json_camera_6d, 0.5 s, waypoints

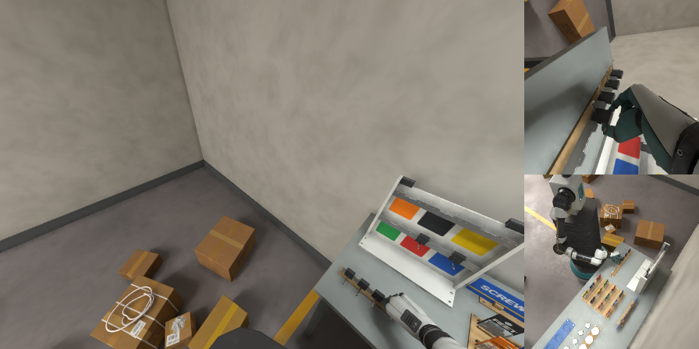R 442 432 580, 51 30 81, -68 -44 59, 14, tips 15 26 124, 15 67 126, 7 44 67, -10 40 59, -21 40 54. Base. Camera 751, 0 -80 -60
{"arm": {"position": [0.442, 0.432, 0.580], "rotation": [-0.532, 0.847, 0.018, -0.677, -0.438, 0.591], "gripper": 0.014, "thumb": [0.015, 0.026, 0.124], "index": [0.015, 0.067, 0.126], "middle": [0.007, 0.044, 0.067], "ring": [-0.010, 0.040, 0.059], "little": [-0.021, 0.040, 0.054]}, "base": [0.000, 0.000, 0.000]}

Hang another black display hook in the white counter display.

{"arm": {"position": [0.466, 0.348, 0.594], "rotation": [-0.527, 0.849, 0.030, -0.680, -0.442, 0.585], "gripper": 0.001, "thumb": [0.016, 0.033, 0.123], "index": [0.016, 0.060, 0.124], "middle": [0.007, 0.045, 0.064], "ring": [-0.011, 0.042, 0.057], "little": [-0.021, 0.041, 0.052]}, "base": [0.000, 0.000, 0.000]}
